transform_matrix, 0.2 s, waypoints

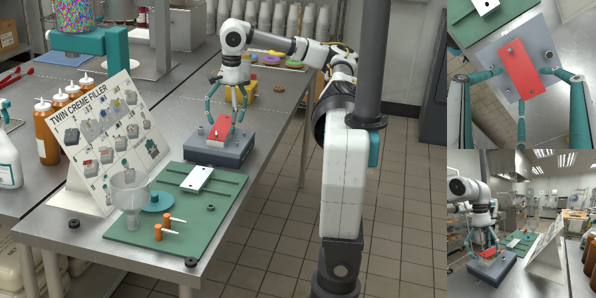R 374 -483 99, 2 0 -100, 42 -91 1, 95, tips 0 -54 200, 47 27 200, -46 27 199. Base. Camera 101 1039 808, 16 -87 -46, -98 -20 2
matrix: 0.910 0.415 0.022 0.374 0.415 -0.910 0.000 -0.483 0.020 0.010 -1.000 0.099; gripper: 0.095; thumb: 0.000 -0.054 0.200; index: 0.047 0.027 0.200; middle: -0.046 0.027 0.199
base: 0.000 0.000 0.000

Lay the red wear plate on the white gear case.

matrix: 0.918 0.396 -0.010 0.377 0.391 -0.911 -0.130 -0.470 -0.060 0.116 -0.991 0.098; gripper: 0.098; thumb: 0.000 -0.056 0.200; index: 0.048 0.028 0.200; middle: -0.048 0.028 0.199
